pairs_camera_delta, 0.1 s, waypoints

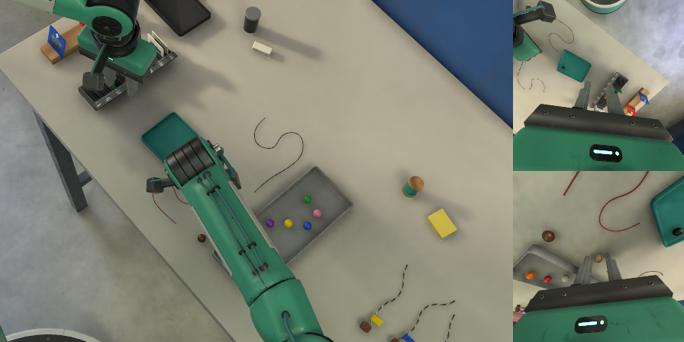R -56 56 1161, 21 31 93, -26 -89 36, 27. L -225 -147 1023, -14 39 91, -90 -44 5, 30. Camera 1099, 13 -40 -91

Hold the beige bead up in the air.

R: position x=+0 y=+1 z=+2 rotation rx=+0.0 ry=-0.6 rz=-0.3 | L: position x=+0 y=+0 z=+0
